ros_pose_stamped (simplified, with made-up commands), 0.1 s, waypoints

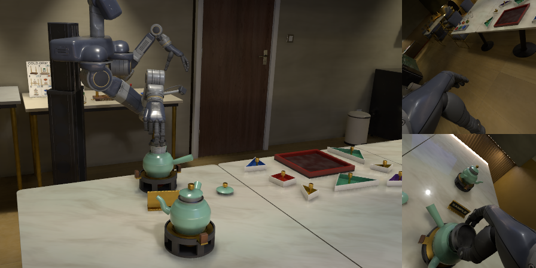R 353 -394 183, -1 -1 -100, 15 -99 1, 53, tips 15 10 124, 23 76 125, 6 79 125, -10 43 56, -22 42 51. L 334 490 334, 0 0 -100, -100 0 0, 96, tips 15 12 123, 21 -106 124, 4 -106 125, -13 -107 122, -28 -104 102. Base. Camera 533 -1777 606, -2 96 -27, 100 3 3
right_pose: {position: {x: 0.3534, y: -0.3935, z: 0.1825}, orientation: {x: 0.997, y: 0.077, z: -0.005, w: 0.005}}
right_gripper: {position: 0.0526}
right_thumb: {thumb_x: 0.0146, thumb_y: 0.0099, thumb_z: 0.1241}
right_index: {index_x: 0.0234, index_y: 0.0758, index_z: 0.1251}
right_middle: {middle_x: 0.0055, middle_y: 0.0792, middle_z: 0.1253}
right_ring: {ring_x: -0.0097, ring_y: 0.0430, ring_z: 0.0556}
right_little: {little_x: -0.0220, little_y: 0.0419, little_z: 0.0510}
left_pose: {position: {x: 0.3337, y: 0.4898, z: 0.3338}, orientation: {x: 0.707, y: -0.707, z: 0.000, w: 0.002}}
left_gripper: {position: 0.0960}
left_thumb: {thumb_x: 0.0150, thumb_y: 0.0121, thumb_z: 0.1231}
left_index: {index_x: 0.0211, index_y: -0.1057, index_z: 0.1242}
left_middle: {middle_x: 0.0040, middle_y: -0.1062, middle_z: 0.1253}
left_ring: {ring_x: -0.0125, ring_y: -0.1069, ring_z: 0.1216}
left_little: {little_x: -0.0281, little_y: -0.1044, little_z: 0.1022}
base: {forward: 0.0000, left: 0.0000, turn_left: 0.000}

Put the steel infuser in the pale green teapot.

right_pose: {position: {x: 0.3535, y: -0.3931, z: 0.1665}, orientation: {x: 0.997, y: 0.083, z: 0.000, w: -0.001}}
right_gripper: {position: 0.0387}
right_thumb: {thumb_x: 0.0159, thumb_y: 0.0309, thumb_z: 0.1217}
right_index: {index_x: 0.0225, index_y: 0.0648, index_z: 0.1232}
right_middle: {middle_x: 0.0062, middle_y: 0.0672, middle_z: 0.1222}
right_ring: {ring_x: -0.0099, ring_y: 0.0424, ring_z: 0.0558}
right_little: {little_x: -0.0215, little_y: 0.0415, little_z: 0.0513}
left_pose: {position: {x: 0.3337, y: 0.4897, z: 0.3340}, orientation: {x: 0.707, y: -0.707, z: 0.000, w: 0.001}}
base: {forward: 0.0000, left: -0.0005, turn_left: 0.000}
